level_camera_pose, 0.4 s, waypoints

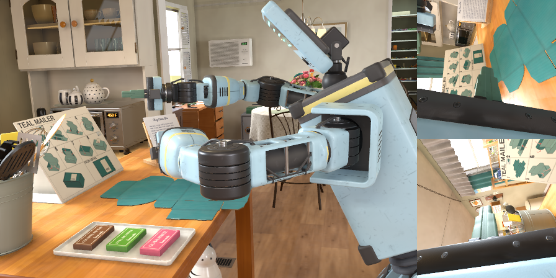R -285 124 1495, -98 -4 -21, -3 100 -2, 0. L -154 292 1283, -29 32 90, 11 95 -30, 0. Base. Camera 1365, -1 19 98, 100 5 0
R429531624402496479497600498000 L462573571471532590511595470000 B500500500

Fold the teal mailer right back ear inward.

R428549637403525502521586454000 L463581581487561578506579439000
